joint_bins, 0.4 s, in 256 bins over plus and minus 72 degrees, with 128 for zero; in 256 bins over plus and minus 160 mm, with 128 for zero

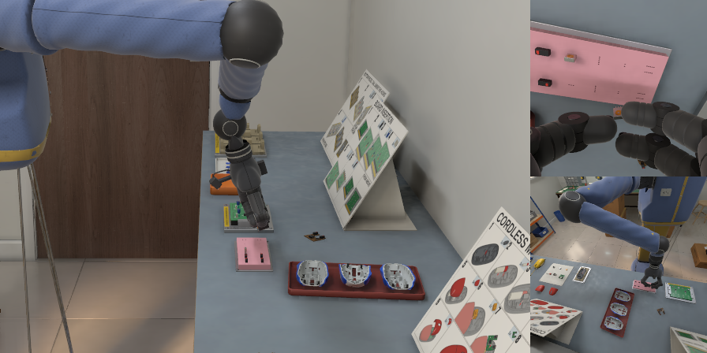R joints 93 33 -116 121 -64 -28 83, 665 -107 845, 31 4 -95, -3 100 3, 1, tips 0 -13 159, 15 12 161, -15 8 159. Torso joints 744. Base. Camera 327 -2058 1554, 17 94 -29, 99 -17 2

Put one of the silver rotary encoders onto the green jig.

129 119 127 117 148 150 57 0 128 128 128 128 128 128 128 128 128 130 128 128 128
